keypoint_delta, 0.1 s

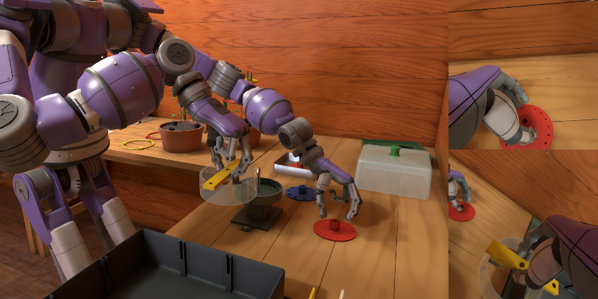R 7 230 612, 0 100 0, 89 0 -45, 17, tips 15 31 124, 24 62 125, 6 63 125, -10 43 56. L 263 389 724, -9 88 -47, -98 1 20, 41, tips 15 -19 124, 23 -75 125, 6 -75 125, -10 -40 66. Base. Camera 434, 0 30 95, 100 1 0

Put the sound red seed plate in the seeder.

R500500500513500494487500507t502519493i499491497m500491496r500500500 L500515504506500498493501501t500495500i500504500m500504500r500500499 B500500500
